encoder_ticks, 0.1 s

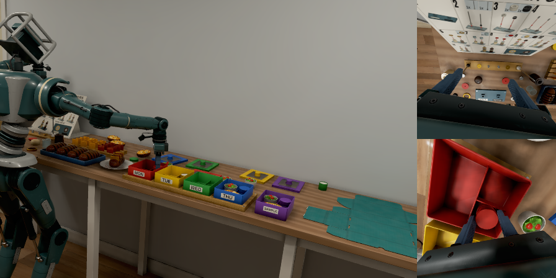R joints 112 106 -119 85 -95 81 35, 266 -647 51, 1 0 -100, 81 58 1, 48. L joints 104 59 -83 75 -88 110 7, 498 421 279, 1 0 -100, -18 -98 0, 102. Torso joints 452. Base. Camera -1137 -1496 585, 90 38 -23, 41 -91 10
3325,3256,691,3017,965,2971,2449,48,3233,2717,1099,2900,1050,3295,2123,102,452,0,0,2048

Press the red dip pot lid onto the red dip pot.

3321,3251,680,3011,970,2957,2446,37,3233,2715,1099,2899,1050,3296,2124,102,452,0,0,2048
